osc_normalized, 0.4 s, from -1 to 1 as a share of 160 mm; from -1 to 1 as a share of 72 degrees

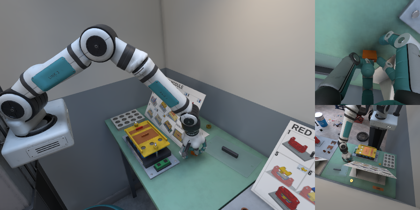R 643 -231 28, 20 10 -97, 36 91 17, 22, tips 0 9 133, 47 -15 147, 17 22 148, 12 -17 93, -18 -6 148. Base. Camera 234 -721 656, 38 78 -49, 87 -48 -10

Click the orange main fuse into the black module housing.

[0.000, 0.000, 0.000, 0.000, 0.000, 0.000, 0.91, 0.000, 0.000, 0.000, 0.000, 0.000, 0.000, -0.053, -0.052, -0.038, 0.000, 0.000, 0.000, 0.057, 0.025, -0.021, 0.000, 0.000, 0.000]
